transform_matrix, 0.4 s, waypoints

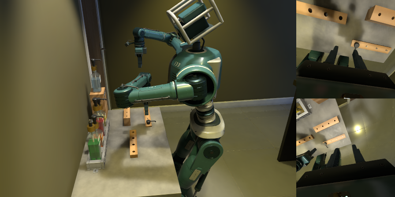R 349 -334 335, 1 0 -100, 1 -100 0, 40. L 292 -59 140, -1 1 -100, 13 -99 -1, 46. Base. Camera 168 1142 821, 8 -89 -45, -100 -8 -3
right matrix: 1.000 0.006 0.012 0.349 0.006 -1.000 0.004 -0.334 0.012 -0.004 -1.000 0.335; gripper: 0.040
left matrix: 0.991 0.134 -0.007 0.292 0.134 -0.991 0.006 -0.059 -0.006 -0.007 -1.000 0.140; gripper: 0.046
base: 0.000 0.000 0.000

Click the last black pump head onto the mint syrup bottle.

right matrix: 1.000 0.007 0.006 0.341 0.007 -1.000 -0.002 -0.345 0.006 0.002 -1.000 0.337
left matrix: 0.989 0.148 0.000 0.288 0.148 -0.989 -0.004 -0.118 0.000 0.004 -1.000 0.081
